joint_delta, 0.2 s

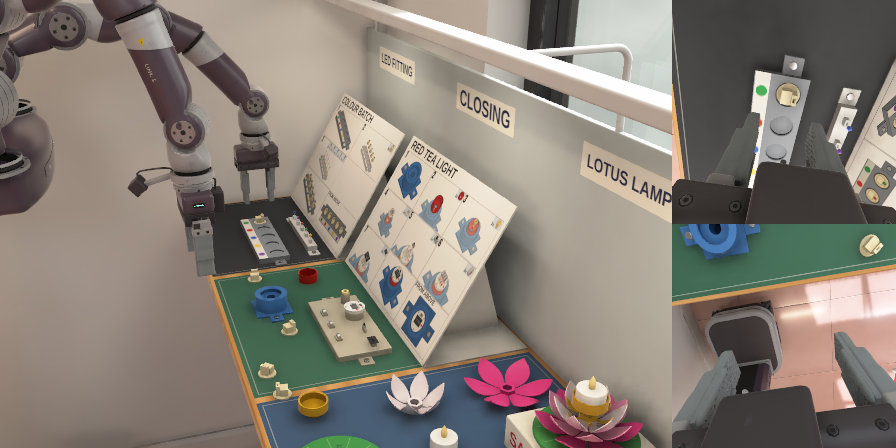R joints 19 18 41 101 0 19 -19, 375 -296 160, 1 0 -100, 0 -100 0, 94. L joints -4 66 14 59 0 41 92, 574 156 81, 0 0 -100, 100 -3 0, 46. Torso joints 803. Base. Camera 236 -1475 700, 28 88 -39, 95 -31 -2

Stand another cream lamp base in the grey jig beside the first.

R500500500500500500500500 L446455511537506502540500 B500500500
